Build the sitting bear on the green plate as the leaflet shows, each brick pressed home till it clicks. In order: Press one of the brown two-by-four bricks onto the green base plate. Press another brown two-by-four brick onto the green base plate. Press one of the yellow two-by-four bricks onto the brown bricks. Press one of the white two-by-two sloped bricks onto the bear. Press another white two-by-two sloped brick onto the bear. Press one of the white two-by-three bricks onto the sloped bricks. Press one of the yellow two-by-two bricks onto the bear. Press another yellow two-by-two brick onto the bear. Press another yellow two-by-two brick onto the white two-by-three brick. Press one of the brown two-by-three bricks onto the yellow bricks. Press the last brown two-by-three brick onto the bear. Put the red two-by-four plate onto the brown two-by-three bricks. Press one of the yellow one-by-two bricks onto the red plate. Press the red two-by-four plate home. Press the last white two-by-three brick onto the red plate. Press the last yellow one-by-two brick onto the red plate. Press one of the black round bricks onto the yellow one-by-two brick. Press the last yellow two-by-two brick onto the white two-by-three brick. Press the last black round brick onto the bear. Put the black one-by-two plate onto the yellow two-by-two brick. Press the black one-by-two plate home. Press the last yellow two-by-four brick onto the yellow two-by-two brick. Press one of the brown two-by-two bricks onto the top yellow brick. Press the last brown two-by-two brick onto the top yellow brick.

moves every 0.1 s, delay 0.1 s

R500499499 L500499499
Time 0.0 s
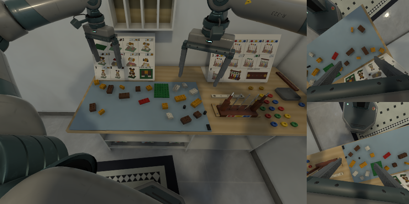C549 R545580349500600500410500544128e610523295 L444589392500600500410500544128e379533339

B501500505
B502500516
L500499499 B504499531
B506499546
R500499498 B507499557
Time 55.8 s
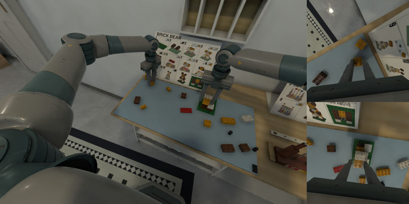C549 R574629362500600500590500456048e620547292 L498640414500600500571500570030e431555365

R500483495500491500500 L530475486500513500500
R500481492500477500500 L539476481500517500500
R499485487500463500500 L543480479500519500500
R499491484500451500500 L547485478500520500500e535493504
R498495482500444500500 L548488477500520500500e539495503
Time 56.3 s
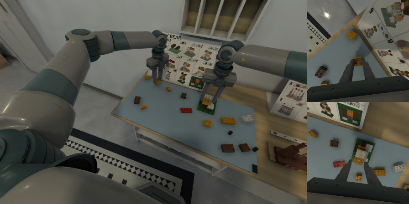C549 R573624360500600500598500483048e623544290 L511632409500600500584500554030e440552366

R498497482500441500500 L549489477500520500500e541496502
R498499481500440500500 L549489477500520500500e540497500
R498499481500440500500 L549489477500521500500e542496499
R498499481499440500500 L549490477501521500500
R499499481499440500500 L549490477501521499500
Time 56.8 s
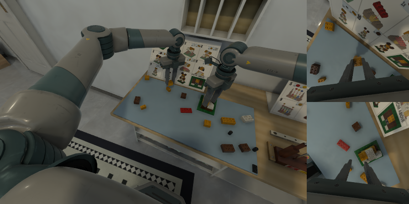C549 R572623353500600500579500561048e626544287 L531628400500600499596500528030e455549366

R498499481499440500500 L549490477500521499500
R498502481500440500500 L549490477500521499500
R498504481500439501500 L548491477500521500500
R498509481500439501500e508506493 L549491476500521500500e549497490
R498512481499439500500 L549490477501520500500
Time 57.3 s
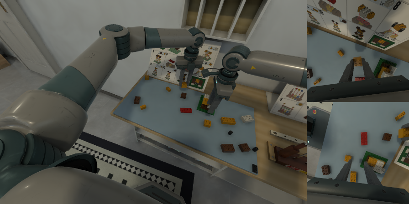C549 R572624345500600500507500600048e630546284 L551624391500600500600500499030e472549364

R498514481500440500500 L549490477501520500500
R498514481500440500500 L548490477501520499500
R498514481500440500500 L548492477500521499500
R498514482500441500500 L546494478500520499500
R497513484500449500500 L539498481500517500500
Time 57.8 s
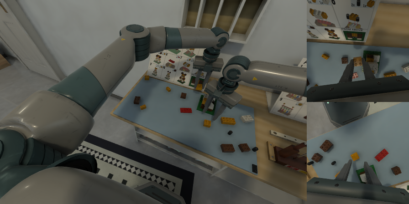C549 R571630338500600500429500571048e633550281 L571621382500600500595500470030e490548358

R498510487500460500500 L530502485501513500500e535503484
R498506491500475500500 L518502490501508500500e523501489
R499502495
L502500498500502499500
hold
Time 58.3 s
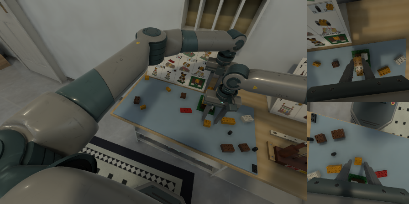C549 R570633334500600500406500534048e634551280 L580621377500600500590501457030e498548354

hold
hold
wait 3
R498499500 L497499500
hold
R498499500
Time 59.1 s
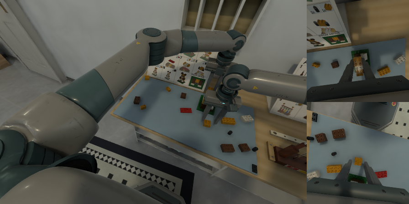C549 R570633334500600500406500533048e634552280 L580622377500600500590500456030e498549354

hold
hold
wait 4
R499510499500499499500 L499506500
R499520499 L499512499
R499522499 L499516499
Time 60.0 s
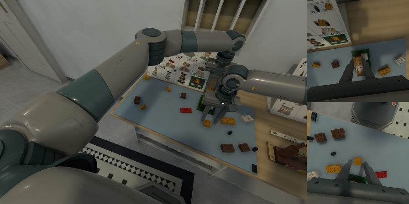C549 R570636334500600500406500533048e633553280 L580623377500600500590500456030e498550354

R499516500500499500500 L499514498
L499510498
R499503499500500500460 L499507498
R500502499500500500460 L499505499500500500500
R500502499500500500460 L499505499
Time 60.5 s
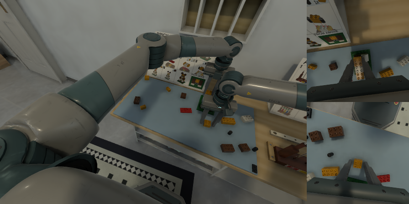C549 R570640334500600500405500532031e633556281 L580628377500600500590500456030e498552354

R500502500500500500490 L499506499
R500501500500500500490 L499507499
R500501500500500500490 L499507499
L499505499
hold
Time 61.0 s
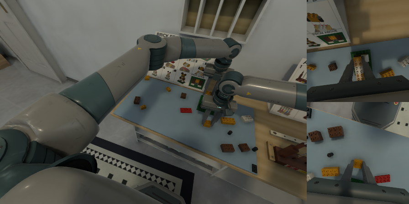C549 R570640335500600500405500532030e633556281 L580629377500600500590500456030e499554354

hold
hold
hold
L499502499
L499500499
L499499499
L499499499500500500522
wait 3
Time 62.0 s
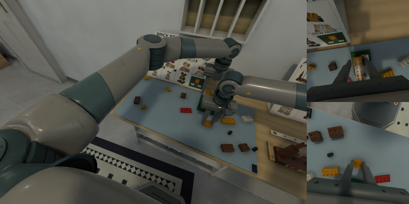C549 R570640335500600500405500532030e633556281 L580629377500600500590500456052e498553354

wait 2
L499497500
L498487500
L495476499500498500512
L482469499500491500500
L465469499500482500500
